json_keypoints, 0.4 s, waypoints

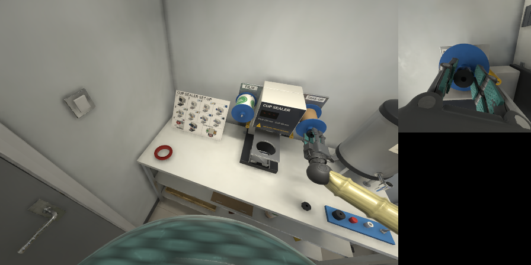R 681 -532 298, 95 -31 0, 10 32 -94, 39. Base. Camera 129 6 841, 70 5 -72, 7 -100 0
{"arm": {"points": [566.7, -494.6, 298.1, 677.6, -541.6, 325.3, 683.7, -522.8, 270.2]}, "base": [0.0, 0.0, 0.000]}

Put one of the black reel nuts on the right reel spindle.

{"arm": {"points": [569.2, -497.7, 293.8, 682.0, -538.9, 302.9, 684.2, -532.2, 283.9]}, "base": [0.0, 0.0, 0.001]}
